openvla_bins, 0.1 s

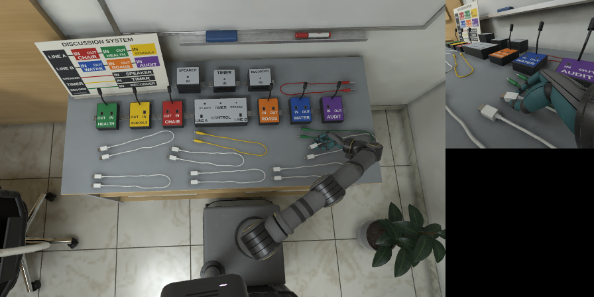R 385 -15 1308, -72 37 59, -31 -93 21, 5, tips 13 26 104, 13 50 105, 6 37 55. Base. Camera 1280, 2 -23 -97

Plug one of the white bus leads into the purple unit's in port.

130 122 121 131 144 127 0 128 128 128 128 128 128 128 128 128 128 128 128
